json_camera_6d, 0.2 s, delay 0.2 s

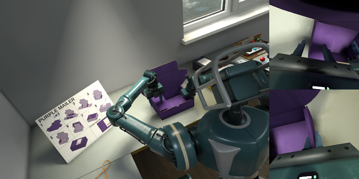R 347 49 1263, 0 43 90, 91 -37 18, 9. L 136 80 1172, 24 75 62, 90 -41 14, 57. Base. Camera 1698, -19 -77 -61
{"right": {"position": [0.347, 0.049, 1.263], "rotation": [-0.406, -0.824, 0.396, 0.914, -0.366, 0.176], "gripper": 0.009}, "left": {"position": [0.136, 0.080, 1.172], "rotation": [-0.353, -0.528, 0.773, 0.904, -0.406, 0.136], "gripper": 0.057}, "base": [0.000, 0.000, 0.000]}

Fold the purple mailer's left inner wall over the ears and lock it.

{"right": {"position": [0.349, 0.055, 1.269], "rotation": [-0.405, -0.831, 0.381, 0.914, -0.367, 0.173], "gripper": 0.006}, "left": {"position": [0.135, 0.087, 1.177], "rotation": [-0.354, -0.529, 0.772, 0.855, -0.518, 0.037], "gripper": 0.052}, "base": [0.000, 0.000, 0.000]}
